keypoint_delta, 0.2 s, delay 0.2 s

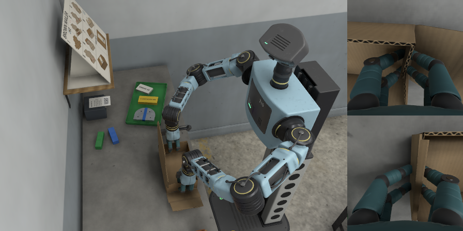R -17 1211 975, 0 100 0, 19 0 -98, 3, tips 18 7 127, 19 26 130, -19 26 131, -19 7 127. L 33 1224 753, -15 99 6, 20 9 -98, 0, tips 18 8 131, 19 -6 128, -19 -3 130, -19 9 130. Base. Camera 1249, -1 72 70, 100 1 0

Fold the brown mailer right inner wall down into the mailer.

R500501499498499510501500491t500494500i500505500m500505500r500494500 L500507499502500500502500500t501490496i500515492m500538466r500464472 B500500500
